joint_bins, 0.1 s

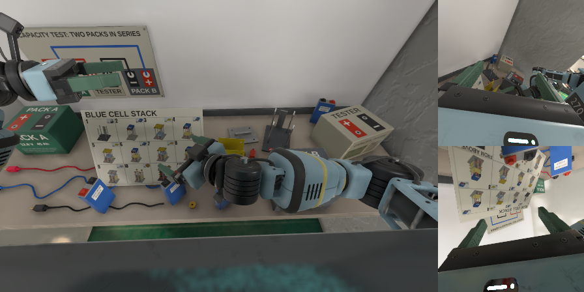R joints 67 24 -84 124 4 -56 59, 407 89 253, 63 69 -35, -75 66 -6, 110. L joints 44 46 -10 113 -66 58 -22, 455 191 455, 32 -95 -7, -92 -33 23, 110. Torso joints 512. Base. Camera 98 -3 634, 66 -2 -76, -4 -100 0

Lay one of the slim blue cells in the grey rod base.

130 126 125 128 124 129 135 255 129 128 128 129 128 128 129 255 127 128 128 128
